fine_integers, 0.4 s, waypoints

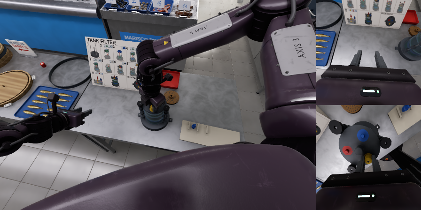R 425 -85 187, 0 0 -100, -90 -44 0, 20. L 497 217 187, 63 -34 -70, -47 -88 1, 40. Base. Head -17 58. Camera 123 -18 712, 50 -15 -85, -29 -96 0
42465,-8543,18681,26681,-16577,-29,1984,49676,21739,18673,26572,-6553,11042,4008,0,0,0,-2955,10176

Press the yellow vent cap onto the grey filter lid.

42413,-8597,18732,26536,-16783,31,3484,49600,21654,18702,26686,-6533,11041,4008,1,27,11,-2951,10176
